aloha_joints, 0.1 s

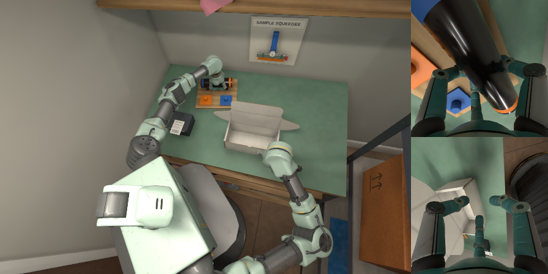R joints 61 12 -62 110 104 -131 -50, 465 37 174, 20 20 -96, -98 2 -20, 44, tips 0 -30 147, 26 15 147, -26 15 147. L joints 52 52 -47 46 84 -87 -113, 539 617 28, 12 15 -98, 59 79 20, 42, tips 0 46 146, 10 -18 140, -10 -18 140. Torso joints 424. Base. Camera 185 -134 1040, 9 44 -89, 86 -50 -15
[0.905, 0.900, -0.817, 0.797, 1.463, -1.519, -1.967, 0.30, 0.000, 0.046, 0.146, 0.010, -0.018, 0.140, -0.010, -0.018, 0.140, 1.063, 0.202, -1.090, 1.919, 1.813, -2.292, -0.878, 0.31, 0.000, -0.030, 0.147, 0.026, 0.015, 0.147, -0.026, 0.015, 0.147, 0.424, 0.000, 0.000, 0.000]

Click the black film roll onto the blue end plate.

[0.905, 0.904, -0.817, 0.806, 1.463, -1.523, -1.960, 0.19, 0.000, 0.004, 0.130, -0.012, 0.007, 0.121, 0.012, 0.007, 0.120, 1.063, 0.203, -1.090, 1.920, 1.813, -2.291, -0.878, 0.31, 0.000, -0.030, 0.147, 0.026, 0.015, 0.147, -0.026, 0.015, 0.147, 0.424, 0.000, 0.000, 0.000]
